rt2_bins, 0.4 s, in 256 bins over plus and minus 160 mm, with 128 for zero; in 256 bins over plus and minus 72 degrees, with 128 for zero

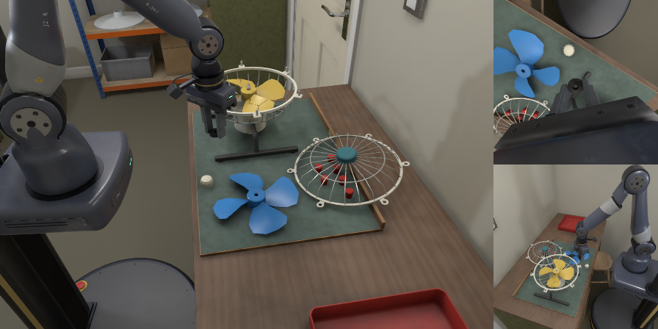R 392 110 963, 0 1 -100, -80 61 0, 29. Base. Camera 474 -633 1465, -1 77 -64, 100 -2 -4

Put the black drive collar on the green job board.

0 126 122 60 128 128 128 255 128 128 128
